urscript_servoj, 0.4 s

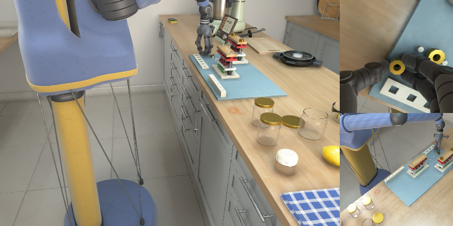R joints 104 -15 -122 72 -60 23 -100, 766 302 954, 1 -1 -100, 15 -99 1, 19, tips 0 -23 176, 15 18 178, -15 19 177. Torso joints 777. Base. Camera -206 -1273 1518, 37 79 -48, 91 -42 0
servoj([1.8102, -0.2593, -2.1290, 1.2480, -1.0473, 0.3976, -1.7450])
rq_move(223)
set_thumb([0.000, -0.023, 0.176])
set_index([0.015, 0.018, 0.178])
set_middle([-0.015, 0.019, 0.177])
set_torso([0.777])
set_base([0.000, 0.000, 0.0000])

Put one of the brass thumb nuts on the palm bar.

servoj([1.8170, -0.2546, -2.1251, 1.2551, -1.0483, 0.4005, -1.7477])
rq_move(254)
set_thumb([0.000, -0.013, 0.174])
set_index([0.015, 0.012, 0.175])
set_middle([-0.015, 0.013, 0.176])
set_base([0.000, 0.000, 0.0001])
